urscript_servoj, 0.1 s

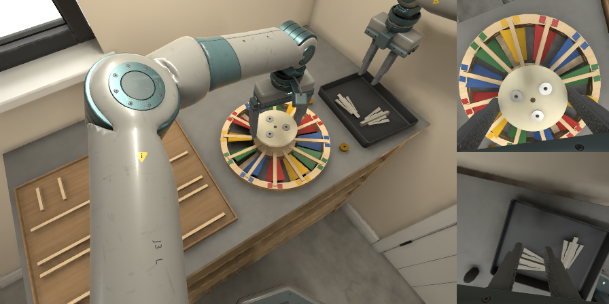R joints 104 45 -112 68 -76 83 -88, 719 -443 960, 0 0 -100, -95 -30 0, 40. L joints 107 -2 -114 74 114 -73 71, 632 -102 955, 0 1 -100, -4 100 1, 120. Torso joints 674. Base. Camera 248 128 1549, 49 -12 -86, -28 -96 -3
servoj([1.8162, 0.7924, -1.9490, 1.1801, -1.3343, 1.4468, -1.5395]) # right
rq_move(175) # right
servoj([1.8761, -0.0412, -1.9857, 1.2921, 1.9959, -1.2708, 1.2392]) # left
rq_move(15) # left
set_torso([0.674])
set_base([0.000, 0.000, 0.0000])

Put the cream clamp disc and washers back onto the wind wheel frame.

servoj([1.8157, 0.7920, -1.9491, 1.1814, -1.3346, 1.4459, -1.5382]) # right
servoj([1.8733, -0.0553, -1.9828, 1.2785, 1.9945, -1.2694, 1.2363]) # left
rq_move(35) # left
set_base([0.000, 0.000, -0.0004])
